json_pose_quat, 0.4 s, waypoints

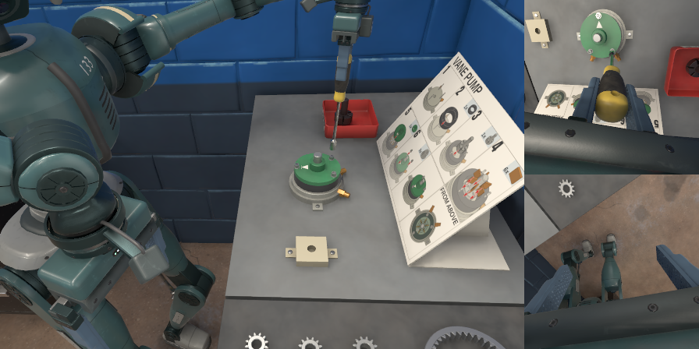R 365 -210 245, 0 0 -100, 0 -100 0, 110. L 491 376 280, -1 -14 -99, -5 99 -14, 32. Base. Camera 618 -360 636, -31 69 -66, 93 37 -6
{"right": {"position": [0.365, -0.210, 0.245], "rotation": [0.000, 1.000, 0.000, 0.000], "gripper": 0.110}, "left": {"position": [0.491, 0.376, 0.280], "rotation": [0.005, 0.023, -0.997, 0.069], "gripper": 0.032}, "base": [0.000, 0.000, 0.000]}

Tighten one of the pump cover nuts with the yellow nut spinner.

{"left": {"position": [0.494, 0.376, 0.280], "rotation": [0.006, 0.051, -0.996, 0.073], "gripper": 0.000}}
